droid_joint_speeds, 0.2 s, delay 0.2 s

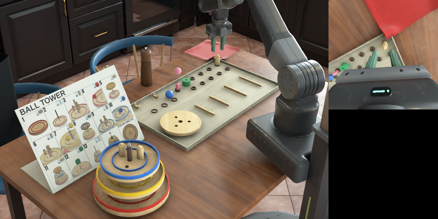R joints 3 65 50 0 65 -1, 733 -96 99, 0 0 -100, -4 -100 0, 36. Torso joints 478. Base. Camera -1067 1063 1152, 75 -37 -55, -44 -90 -1

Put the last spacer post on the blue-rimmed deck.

[0.00, 0.00, 0.01, -0.01, -0.04, 0.00, 0.68, 0.000, 0.000, 0.000, 0.00]
